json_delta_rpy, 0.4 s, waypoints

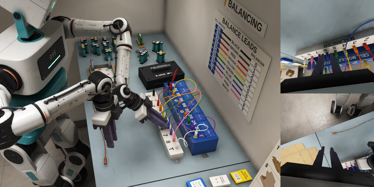R 460 -220 193, 9 0 -100, 0 100 0, 24. L 611 43 64, 69 20 -70, -28 96 1, 24. Base. Camera 730 -879 982, -19 75 -63, 97 25 0

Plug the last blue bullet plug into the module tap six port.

{"right": {"position": {"x": -0.1, "y": -0.2, "z": 0.0}}, "left": {"position": {"x": -56.0, "y": -3.3, "z": 82.8}, "rotation": {"roll": -3.1, "pitch": 12.0, "yaw": -14.3}}}
